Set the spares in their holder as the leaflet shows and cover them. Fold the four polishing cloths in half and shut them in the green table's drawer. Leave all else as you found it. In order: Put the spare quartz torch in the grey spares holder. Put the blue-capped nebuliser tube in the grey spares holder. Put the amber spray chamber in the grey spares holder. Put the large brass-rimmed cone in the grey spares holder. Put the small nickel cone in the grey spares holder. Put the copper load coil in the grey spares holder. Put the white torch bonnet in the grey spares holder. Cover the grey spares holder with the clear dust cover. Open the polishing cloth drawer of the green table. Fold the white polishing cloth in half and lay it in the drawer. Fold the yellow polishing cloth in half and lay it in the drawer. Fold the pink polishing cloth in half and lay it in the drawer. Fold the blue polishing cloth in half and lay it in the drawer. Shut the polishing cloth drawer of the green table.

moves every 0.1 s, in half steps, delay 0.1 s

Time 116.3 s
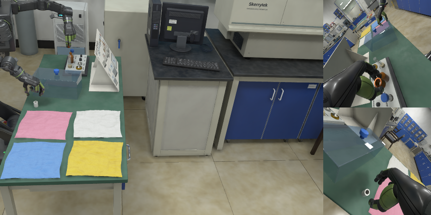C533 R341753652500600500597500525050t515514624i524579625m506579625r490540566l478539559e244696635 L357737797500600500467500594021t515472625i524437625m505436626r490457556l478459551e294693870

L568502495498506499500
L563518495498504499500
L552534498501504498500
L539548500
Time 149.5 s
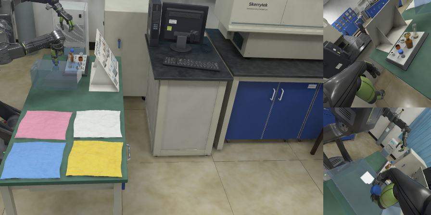C533 R362722695500600500464500593022t515527624i525563625m506566626r490543556l478542551e317684629 L341731849499600499404500528042t515482624i524425625m506424625r490460566l479460559e248687884

hold
hold
R496488502500502500500
R497480505500504500500
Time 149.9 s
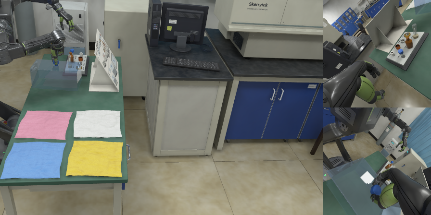C533 R361722696500600500464500593022t515527624i525563625m506566626r490543556l478542551e317684629 L341731849499600499404500528042t515482624i524425625m506424625r490460566l479460559e248687884

R499468509500508500500
R499460513500510500500
R500452516500512500500
R498448520500514500500
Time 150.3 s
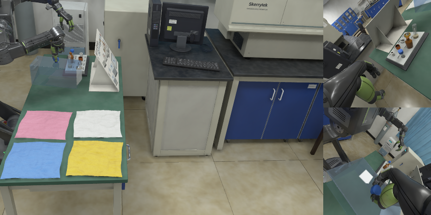C533 R362717697500600500469500595022t515527624i525563625m506566626r490543556l478542551e318685629 L341731849499600499404500528042t515482624i524425625m506424625r490460566l479460559e248687884

R499448522500518500500
R499452522500518500500
R499458525502518501500t506535485
R499466525500518500500
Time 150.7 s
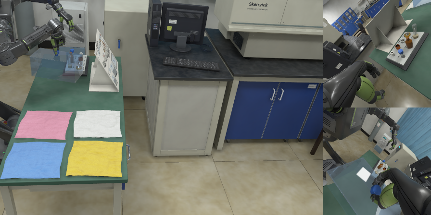C533 R362707702500600500481500598022t515527624i525563625m506566626r490543556l478542551e321686630 L341731849499600499404500528042t515482624i524425625m506424625r490460566l479460559e248687884

R498476527500518500500
R497480529500518500500
R499482530500518500500
R499482530500518500500
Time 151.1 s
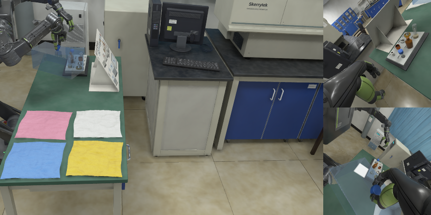C533 R362702707499600500495500600022t516527624i525563625m506565626r490543556l478542551e325687632 L341731849499600499404500528042t515482624i524425625m506424625r490460566l479460559e248687884

R498484531500518500500
R498486531501518498500e517498510
R498486531501518498500e517496510
R498486531500518500500
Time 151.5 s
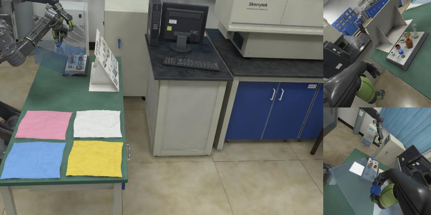C533 R362700714499600500509500600022t516527624i525563625m506565626r490543556l478542551e329688635 L341731849499600499404500528042t515482624i524425625m506424625r490460566l479460559e248686884

R497488533500516500500
R498490536500518500500
R498490536500518500500t503536484i496481492
R498490536500518500500
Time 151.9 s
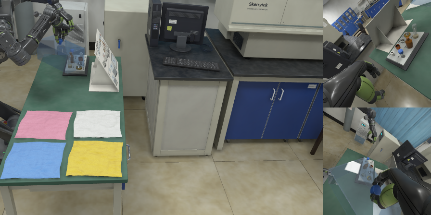C533 R363698721499600500523500597022t516527624i525563625m506565626r490543556l478542551e334688639 L341731849499600499404500528042t515482624i524425625m506424625r490460566l479460559e248687884

R498492536500518500500
R499494537500518500500
R498496538500518500500
R498494538501518498500
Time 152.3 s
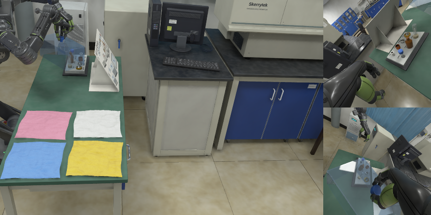C533 R363697729499600500536500593022t515527624i526563625m506566626r490543556l478542551e341689644 L341731849499600499404500528042t515482624i524425625m506424625r490460566l479460559e248687884

R500494539501518498500
R499496541500518500500
R498496543500518500500
R500494544500518500500
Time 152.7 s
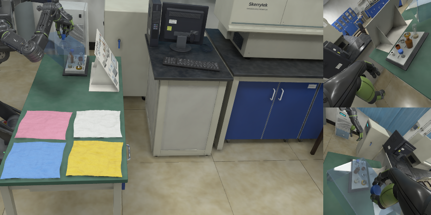C533 R363697738500600501548500587022t515527624i526563625m506566626r490543556l478542551e348688652 L341731849499600499404500528042t515482624i524425625m506424625r490460566l479460559e248687884

R501494542498518499500
R500496544498518499500
R500496544500518500500
R502496545500518500500
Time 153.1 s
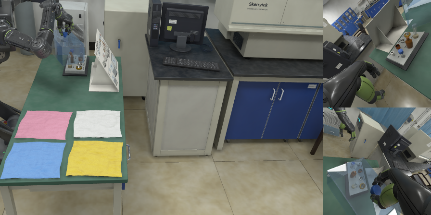C533 R364697748500600500560500580022t515527624i526563625m506566626r490543556l478542551e355687662 L341731849499600499404500528042t515482624i524425625m506424625r490460566l479460559e248687884

R502496548500518500500
R502494548500516500500
R502494548500518500500
R502496548501518498500
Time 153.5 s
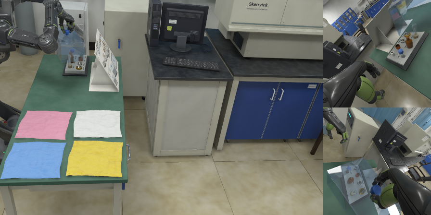C533 R365697759499600500570500571022t515527624i526563625m506566626r490543556l478542551e361684674 L341731849499600499404500528042t515482624i524425625m506424625r490460566l479460559e248687884

R504496549501518498500
R504496549500518500500e512484558
R506496550500516500500e510484554
R508498549499516497500e507484555
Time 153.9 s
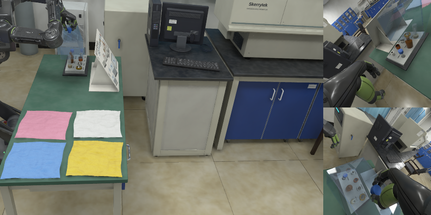C533 R366697770499600500580500561022t515527624i526563625m506566626r490543556l478542551e364681687 L341731849499600499404500528042t515482624i524425625m506424625r490460566l479460559e247687884

R509500547499516497500
R511500545501514498500
R509500540501512498500
R509498533501510498500t506536484i495481492
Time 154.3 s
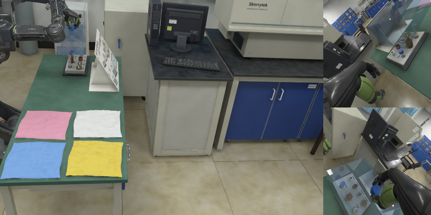C533 R369698781500600500586500551021t515527624i526563625m506566626r490543556l478542551e365679699 L341731849499600499404500528042t515482624i524425625m506424625r490460566l479460559e247687884

R506498525501508498500
R504496516501506498500
hold
hold
